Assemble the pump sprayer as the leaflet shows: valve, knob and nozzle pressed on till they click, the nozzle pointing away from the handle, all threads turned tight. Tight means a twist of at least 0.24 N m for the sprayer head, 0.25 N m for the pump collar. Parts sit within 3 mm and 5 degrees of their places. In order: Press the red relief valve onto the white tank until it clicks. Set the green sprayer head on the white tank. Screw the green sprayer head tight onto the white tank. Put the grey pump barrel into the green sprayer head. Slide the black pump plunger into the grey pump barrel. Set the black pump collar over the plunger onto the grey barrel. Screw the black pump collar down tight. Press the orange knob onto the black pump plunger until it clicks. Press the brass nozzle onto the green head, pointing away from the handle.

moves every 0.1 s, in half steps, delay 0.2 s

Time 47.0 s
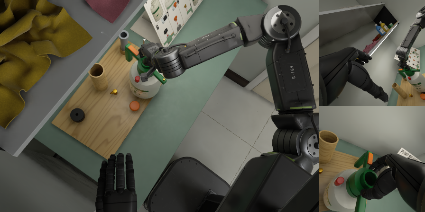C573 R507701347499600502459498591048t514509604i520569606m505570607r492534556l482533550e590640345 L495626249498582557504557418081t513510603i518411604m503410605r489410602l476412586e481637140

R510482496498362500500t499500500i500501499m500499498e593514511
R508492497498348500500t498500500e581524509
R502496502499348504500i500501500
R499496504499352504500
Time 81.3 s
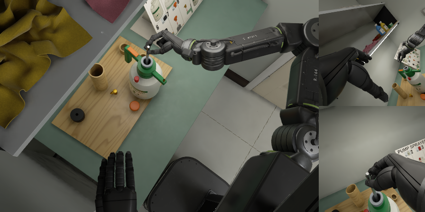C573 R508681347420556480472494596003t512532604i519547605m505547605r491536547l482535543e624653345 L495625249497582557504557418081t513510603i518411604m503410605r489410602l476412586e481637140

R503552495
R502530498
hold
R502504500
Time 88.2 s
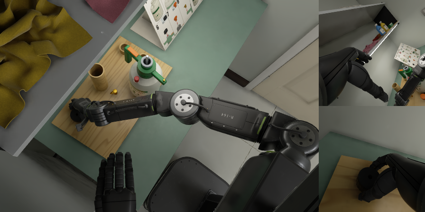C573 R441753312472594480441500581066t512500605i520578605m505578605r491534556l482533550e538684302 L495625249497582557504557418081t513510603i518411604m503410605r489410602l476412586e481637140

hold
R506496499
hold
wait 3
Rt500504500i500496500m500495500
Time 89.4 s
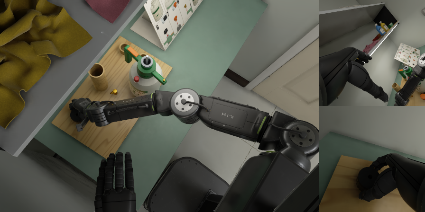C573 R442753312472594480441500581058t512504605i520574605m505573605r491534556l482533550e539684302 L495625249497582557504557418081t513510603i518411604m503410605r489410602l476412586e481637140

Rt500504500i500495500m500495500
Rt500499500i500495500m501500500
Rt500503500i500499500m500498500
Rt501513499i499496499m500494498r500500498l500500498
Rt501523497i499492499m500490497
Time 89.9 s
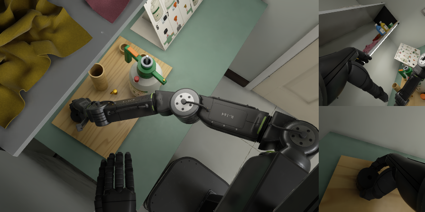C573 R442753312472594480441500581050t512506605i520569606m505568606r491534556l482533550e539684302 L495625249497582557504557418081t513510603i518411604m503410605r489410602l476412586e481637140

Rt501524496i499490499m500489497r500500497l501500498
R504488499t501525496i499488499m500487497l501501498
R506472499r500500498
R509444503500496500500r500500498l500500498e515480544
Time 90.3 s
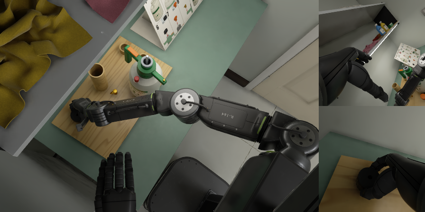C573 R442753312472594480441500581047t513508604i520568605m505568605r491534553l482533548e539684302 L495625249497582557504557418081t513510603i518411604m503410605r489410602l476412586e481637140

R518412509500492500500r500500498l500500498
R531382517500486500500
R549362526500480502500r500500498l500501498
R566354534500474500500e574420615
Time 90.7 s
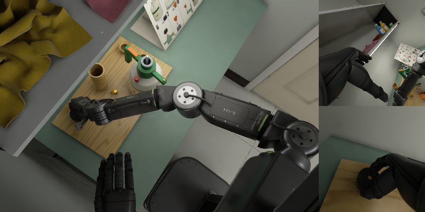C573 R442747312473594480440500580047t512508604i520568605m505567605r491534551l482533546e541681308 L495625249498582557504557418081t513510603i518411604m503410605r489410602l476412586e481637140

R579354537498470500500r500501498l500501498e589418611
R592356539498468500500e594420600
R602362538498470498500e602426588
R610368538500470498500r500501499e612430579
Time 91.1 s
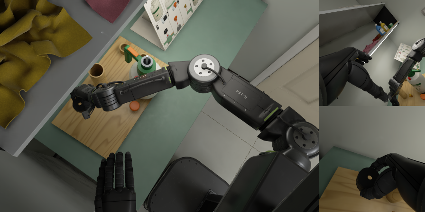C573 R450725317474594477431499572047t512508604i520568605m505567605r491534549l482534544e551670326 L495626249498582557504557418081t513510603i518411604m503410605r489410602l476412586e481637140

R616372537500472498500e615436568
R622378538498474498500e623440557
R628384537498474498500
R631392541498474498500
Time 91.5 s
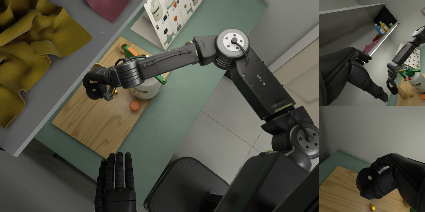C573 R468702324479594474420498560047t512508604i520568605m505567605r492536548l482535543e573657342 L495625249498582557504557418081t513510603i518411604m503410605r489410602l476412586e481637140

R633398547500472498500
R632410559500468498500
R628428574500464498500
R611456585498460498500
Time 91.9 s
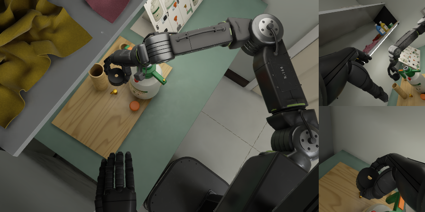C573 R486687329482594471413498550047t512508604i520568605m505567605r492536547l482535543e588652346 L495625249498582557504557418081t513510603i518411604m503410605r489410602l476412586e481638140

R587486587498460498500e567508501
R559512571498468498500
R534528547500480498500
R516530524500490498500
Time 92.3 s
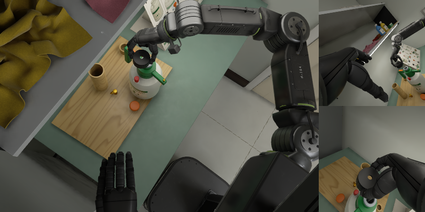C573 R504679341488594468405499532047t512508604i520568605m505567605r492536547l482535543e605652348 L495625249497582557504557418081t513510603i518411604m503410605r489410602l476412586e481637140

R507522507
hold
hold
hold
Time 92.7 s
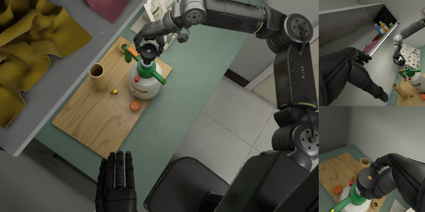C573 R508683347492594467403500523047t512508604i520568605m505567605r492536547l482535543e608653348 L495625249497582557504557418081t513510603i518411604m503410605r489410602l476412586e481637140

hold
hold
hold
R499500496
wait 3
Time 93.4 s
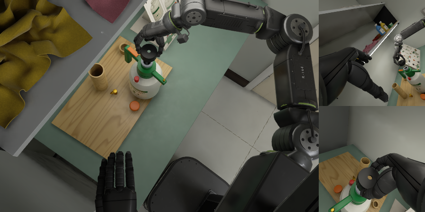C573 R508684347492594467403500523047t512508604i520568605m505567605r492536547l482535543e608654348 L495625249497582557504557418081t513510603i518411604m503410605r489410602l476412586e481637140

hold
R500498498503500504500
R497500496507500505500
R497510496
R499520496
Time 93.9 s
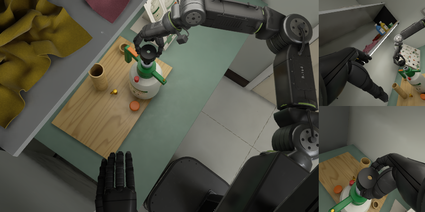C573 R508684347492594467403499523047t512508604i520568605m505567605r492536547l482535543e608654348 L495625249497582557504557418081t513510603i518411604m503410605r489410602l476412586e481637140

R500530498
R500536498
R502538498
R502536498
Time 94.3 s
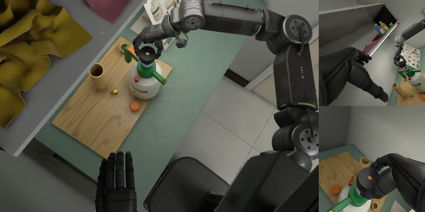C573 R507688347490595470403498523047t512508604i520568605m505567605r492536547l482535543e608655348 L495625249497582557504557418081t513510603i518411604m503410605r489410602l476412586e481637140

R502524498
hold
hold
R502500500
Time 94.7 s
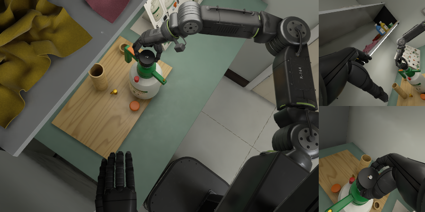C573 R507693347490595470403498523047t512508604i520568605m505567605r492536547l482535543e608657348 L495625249497582557504557418081t513510603i518411604m503410605r489410602l476412586e481637140

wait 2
R504510499502500498500
R506520499504500497500
R506530497
R504532497
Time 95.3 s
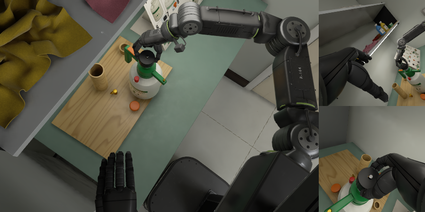C573 R507693347490595470403498523047t512508604i520568605m505567605r492536547l482535543e608657348 L495625249497582557504557418081t513510603i518411604m503410605r489410602l476412586e481637140

R504524497m500488498r500501499
hold
hold
hold
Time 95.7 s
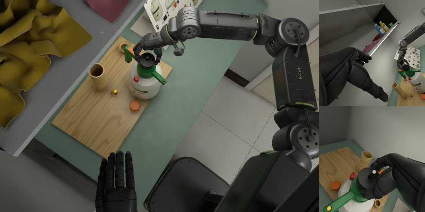C573 R507698347492595471403498523047t512508604i520568605m505567605r492536547l482535543e609658348 L495625249497582557504557418081t513510603i518411604m503410605r489410602l476412586e481637140

R504508497500538498500
R506510497500578498500
R507510495500610498500
R507510495502624502500e484494501
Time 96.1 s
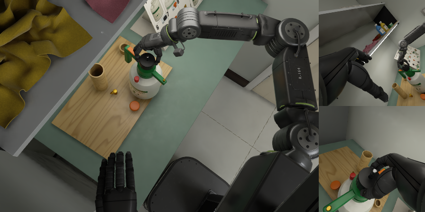C573 R507698347490595472405499531047t512509604i520568605m506568605r492536547l482535543e610658348 L495625249497582557504557418081t513510603i518411604m503410605r489410602l476412586e481637140

R505508495503628504500e460494503
R503508495503630504500e429480502 Le499500504
R501508492500622502500e406440497
R498510490500614500500e381380481
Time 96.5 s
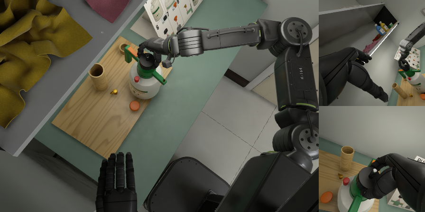C573 R508698347477596481436500577047t513509604i521568605m506568605r492536547l482535543e609657348 L495625249497582557504557418081t513510603i518411604m503410605r489410602l476412586e481637140

R501504496504592499500e390360470
R504498501506562497500t503523496e422382468
R505494507
hold
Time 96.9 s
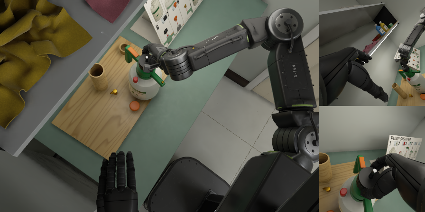C573 R507699346469595497492500600047t512509604i520568605m506568605r492536547l482535543e594643346 L496625249497582557504557418081t513510603i518411604m503410605r489410602l476412586e481637140

hold
hold
hold
hold
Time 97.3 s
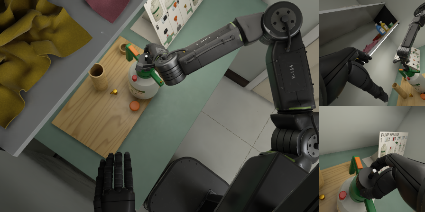C573 R508698347471596503506498600047t514508604i520568605m505567606r492536547l482535543e589635344 L495626249497582557504557418081t513510603i518411604m503410605r489410602l476412586e481637140

hold
R502498498500500502500t500512499i499494499m500494499e498494498
R502496498t500499500i500499500m500499500e497488496
Ri500501500m500501500e495486495
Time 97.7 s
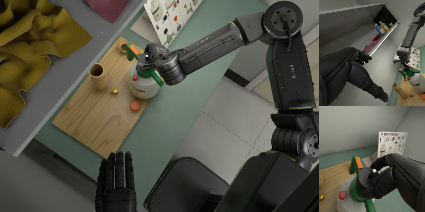C573 R508698347471596503506498600047t514508604i520568605m505567606r492536547l482535543e589635344 L495625249497582557504557418081t513510603i518411604m503410605r489410602l476412586e481637140

Rt500499500i500502500m500502500
Rt500499500i500502500m500502500
Rt500498500i500503500m500503500
Rt500493500i500508500m500509499r500499503l500500501
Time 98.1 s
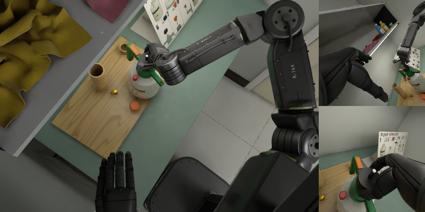C573 R508698347470595503506498600052t513506604i520571605m505570606r492536547l482535543e588633343 L495625249497582557504557418081t513510603i518411604m503410605r489410602l476412586e481637140

Ri500508500m500509499l500498505
Rr500498506l500499503
Rt499499500m500502500r500500503
Rr500501503l501500501
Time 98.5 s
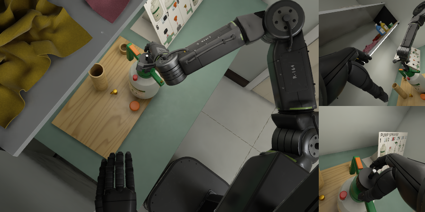C573 R508698347470595503506498600066t513500604i520578606m505578605r492535550l482533546e588633343 L495625249497582557504557418081t513510603i518411604m503410605r489410602l476412586e481637140

Rr500500502e497490496
R502492500499500496500
R502482500498500488500l500500501e486470486
R500472498498494476500r500499501l500500501e474458478
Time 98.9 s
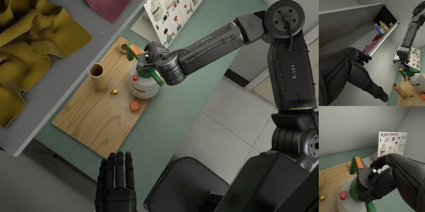C573 R508698347470595503506498600067t513500604i520579605m505579605r492535554l482533547e588633343 L495625249497582557504557418081t513510603i518411604m503410605r489410602l476412586e481637140

R496466499498486462500l500500501e462438464
R493466497499478456500l500500501e454432457
R493472497499478460500r500500501l500500501e456438455
R496480499499482470500l500500501e465454463
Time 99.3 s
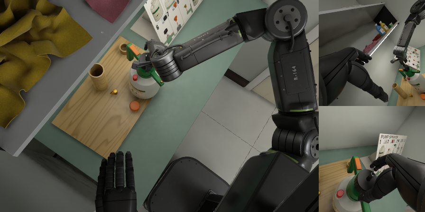C573 R508694347483599501502499600067t513500604i520579605m505579605r492534555l482533548e585627340 L495625249497582557504557418081t513510603i518411604m503410605r489410602l476412586e481637140

R500488500
hold
hold
hold
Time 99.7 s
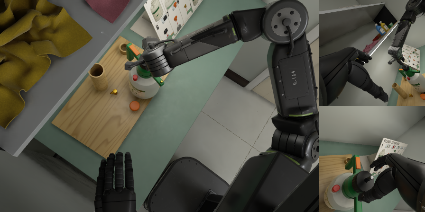C573 R507691346499600500492500600067t513500604i520579605m505579605r492534555l482533549e580618334 L495625249497582557504557418081t513510603i518411604m503410605r489410602l476412586e481637140

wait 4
R504500499
R504500501
hold
hold
hold
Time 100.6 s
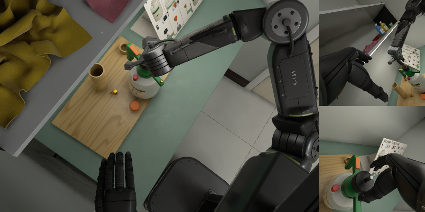C573 R507691346499600500492500600067t513500604i520579605m505579605r492534555l482533549e579618334 L495625249497582557504557418081t513510603i518411604m503410605r489410602l476412586e481637140

R502502500502454500500t500503500i500498500m500497500
R502504500502408500500t500509500i500492500m500492500e578536542
R502504500502368500500t500512500i500489500m500488500e616578566
R504502501500354500500t500512500i500489500m500488500e627600566
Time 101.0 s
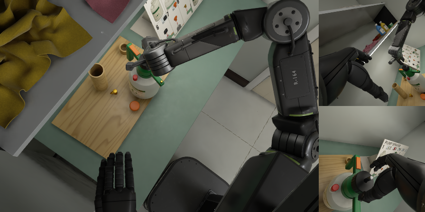C573 R507692347500600500475500597061t513503605i520576606m505576605r492534555l482533549e584619336 L495626249498582557504557418081t513510603i518411604m503410605r489410602l476412586e481637140

R507500503500348502500t500501500i499500500m500499500e616604554
R505498505501348504500t500506499i499497499m500497499r500500499
R503496504501350504500t500501500i500497500m500497500r500499500
R501494504499352506500t500504500i500495500m500495500
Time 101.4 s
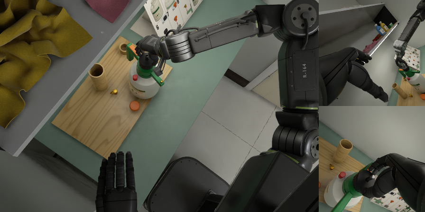C573 R508693346502600499419502558045t513511605i520569606m505568605r492534555l482533549e597630343 L495625249497582557504557418081t513510603i518411604m503410605r489410602l476412586e481637140

R500494502499352506500t500502500i500499500m500499500
R500494502497350507500t501512498i500495499m500496499r500501498l500500499
R500496500497348505500t500501500i500499500m500499500r500501500l500500501e422548505
R498496498495350505500t500507499i500495500m500495499r500501499l501500500e396532495
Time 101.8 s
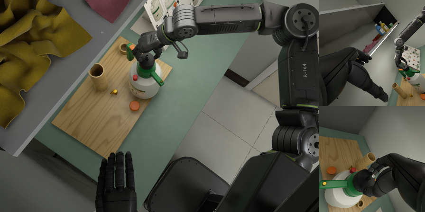C573 R508692347502600501404502473034t513517604i520564605m505563605r492533555l482533549e602643347 L495625249497582557504557418081t513510603i518411604m503410605r489410602l476412586e481637140

R497496494495386505500t499495501i500500501m500501501r500500501l500500501
R497496494495430505500
R501496494
Rt500498500
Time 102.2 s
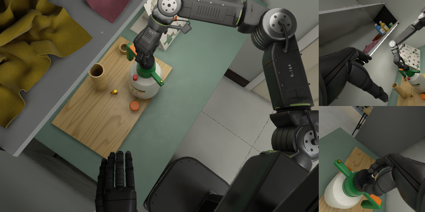C573 R507692347500600500438500421030t513519604i520561606m505561605r492534555l482533550e592646347 L495626249497582557504557418081t513510603i518411604m503410605r489410602l476412586e481637140

hold
hold
R500518500
R498536498502510498500
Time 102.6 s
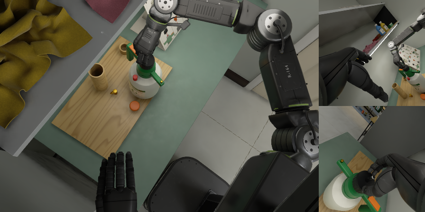C573 R508692347499600499445498417034t512516604i520562606m505563605r492534555l482533550e589647346 L495625249497582557504557418081t513510603i518411604m503410605r489410602l476412586e481637140

R498536498502550498500e535500504
R502532500502596498500i500501500m500501500
R503532506502630498500
R503530506502644500500t501501500i500504501m500503501
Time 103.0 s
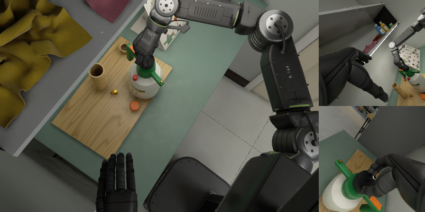C573 R507693346499600499435499424032t512515604i520560605m505560604r492534555l482533550e590647346 L496625248497582557504557418081t513510603i518411604m503410605r489410602l476412586e481637140

R503530506500644500500i500505502m500503502e558444492
R505530503500638500500t502501500m500503502e531456493
R504530501500638500500i500505502m500504502e501476496
R502530502500646498500i500505502m500504502
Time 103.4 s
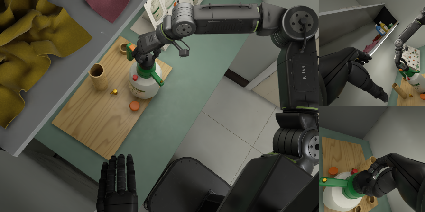C573 R507694346499600501401499489033t512516604i520560604m505561604r492534555l482533550e602641346 L496625248497582557504557418081t513510603i518411604m503410605r489410602l476412586e481638140

R501530504502656498500i500505502
R501530506502662498500t501500501
R501522506502642498500t501500501i500505502m500502502e395478481
R501502506502596498500
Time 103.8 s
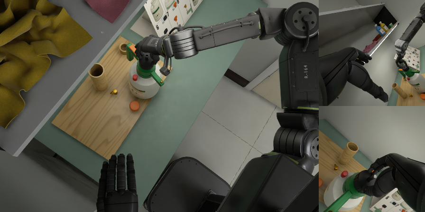C573 R507694346498600500429499570033t513517604i520562605m505563605r492534555l482533550e597636345 L496625248497582557504557418081t513510603i518411604m503410605r489410602l476412586e481637140

R501490506501528496500m500502502
R503490506499452496500
R505492503497394496500t500498500m500501501e578518515
R508492499498358498500i500498499e592528517
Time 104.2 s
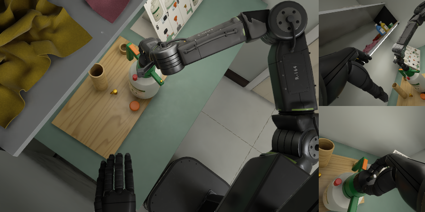C573 R507693347499600502458498591035t513517605i520565607m505564606r492534555l482533550e590633343 L495626249498582557504557418081t513510603i518411604m503410605r489410602l476412586e481637141

R508494497498346500500i500496499e579532513
R504494499499346504500m500499499
R501496504499348506500m500498499
R499496504499350506500
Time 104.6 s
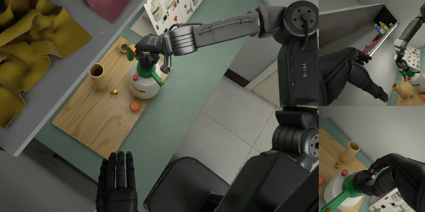C573 R508693346503600500405502531036t513516605i520563606m505564606r492534555l482533550e603638346 L496625249497582557504557418081t513510603i518411604m503410605r489410602l476412586e481637140

R499496504497348505500
R500496500495344505500e413542502
R499500496495350505500
R499518494495390505500t499501500e414526492
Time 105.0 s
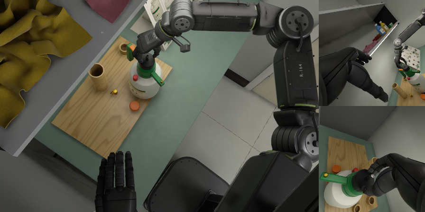C573 R508693348502600501408503462035t513515605i520563606m505563606r492534555l482533550e602644347 L495625249497582557504557418081t513510603i518411604m503410605r489410602l476412586e481637140

R499534494497448505500e457518495
R501534496498528502500e521512505
R506532499500592498500m500502500e570500509
R507532503502632498500m500503501e590480505
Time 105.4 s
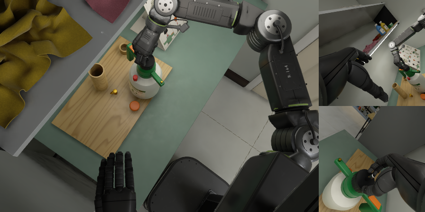C573 R507694347499600499440499420032t513515605i519561605m505560605r492534555l482533550e589648346 L495625249497582557504557418081t513510603i518411604m503410605r489410602l476412586e481637140

R505532505500648498500t503501499i501504501m500504501e579462499
R505532503500648500500t504501499e558456494
R504532501498644500500i500505502m500504502e525464494
R502530500500646500500i500505502e493474495
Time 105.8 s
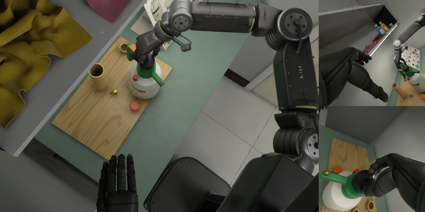C573 R507694347499600501401500483033t511516604i520560604m505561604r492534555l482533550e603643347 L496625248497582557504557418081t513510603i518411604m503410605r489410602l476412586e481637140

R502530502500652500500i500506502
R500530502502658498500t501505500i500501501m500499501e421476491
R499530504502660498500t501512499i500497501m500495500r500500498l501500498e387458478
R499514504502628498500t501518496i499493499m500491498e393440469
